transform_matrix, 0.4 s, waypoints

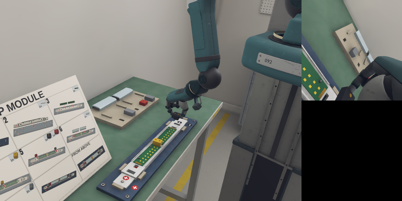R -7 -364 82, -32 -9 -94, 23 -97 1, 14, tips 15 26 124, 15 67 125, 7 45 63. Base. Camera 835 181 606, -70 -57 -43, -66 75 9
matrix: 0.919 0.231 -0.319 -0.007 0.214 -0.973 -0.088 -0.364 -0.331 0.013 -0.944 0.082; gripper: 0.014; thumb: 0.015 0.026 0.124; index: 0.015 0.067 0.125; middle: 0.007 0.045 0.063
base: 0.000 0.000 0.000

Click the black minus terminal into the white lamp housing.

matrix: 0.919 0.230 -0.320 -0.006 0.213 -0.973 -0.087 -0.364 -0.331 0.012 -0.944 0.077; gripper: 0.000; thumb: 0.015 0.033 0.123; index: 0.016 0.060 0.124
